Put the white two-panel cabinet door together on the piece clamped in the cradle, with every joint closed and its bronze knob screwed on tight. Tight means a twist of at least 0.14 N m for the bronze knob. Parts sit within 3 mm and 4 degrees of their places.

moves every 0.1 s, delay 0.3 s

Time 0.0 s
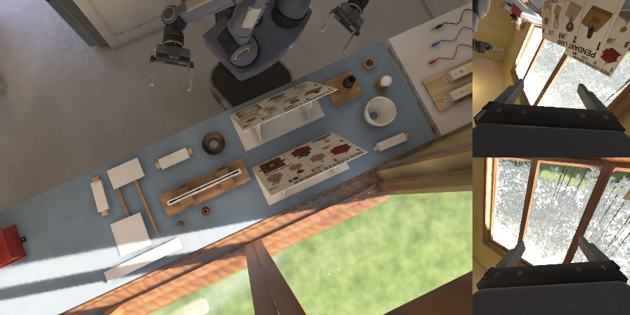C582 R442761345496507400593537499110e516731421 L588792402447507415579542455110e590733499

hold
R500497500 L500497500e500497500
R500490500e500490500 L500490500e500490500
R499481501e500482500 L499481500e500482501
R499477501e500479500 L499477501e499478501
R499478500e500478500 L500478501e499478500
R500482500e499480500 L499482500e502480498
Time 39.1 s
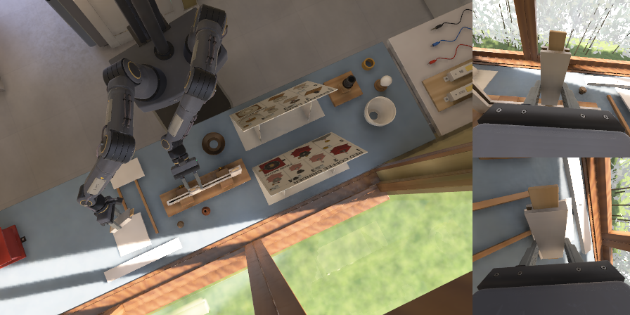C582 R369864230524584451514447417049e400763297 L454847264539537416409500458040e466765351

hold
L501501501
L501503500
L501504501
L500505502
L500508502
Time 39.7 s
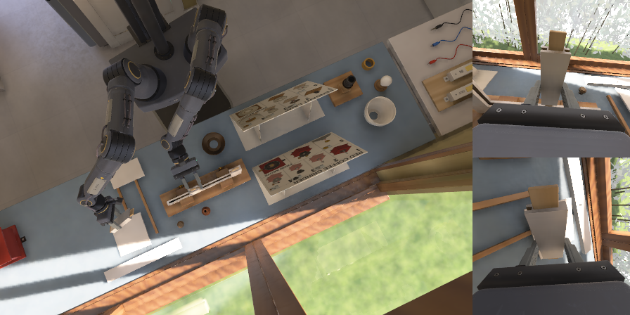C582 R369864230524584451514447417049e400763297 L454847263539537416409500458040e466766351

L501499501
hold
hold
hold
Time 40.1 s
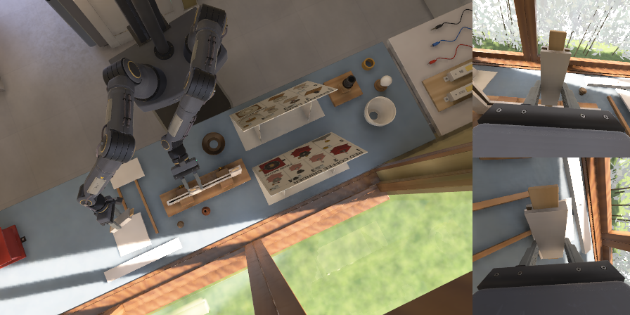C582 R369864230524584451514447417049e400763297 L454847263539536415409500458040e466766351

hold
L500499502
hold
L499498504
L499497505
L499498505
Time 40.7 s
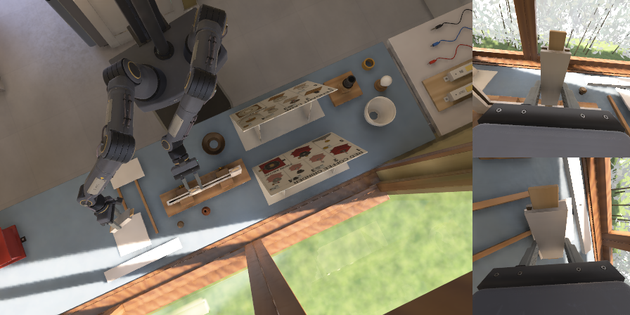C582 R369864230524584451514447417049e400763297 L454847263539537416409500458040e466766351

L499500504
L499502503
L500503502
L501503501
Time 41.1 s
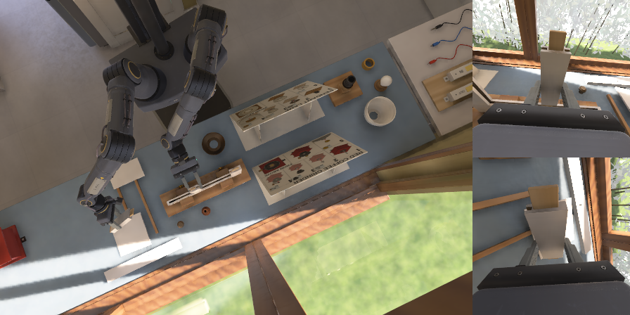C582 R369864230524584451514447417049e400763297 L453847265539537416409500458040e466765351

L501505501
L500505502
L500503502
L500504502
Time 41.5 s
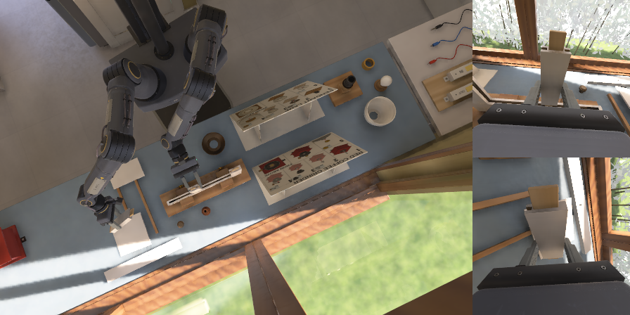C582 R369864230524584451514447417049e400763297 L453849265539537416409500458040e465767350

L500505502
L500505502
L500504502
L500504502
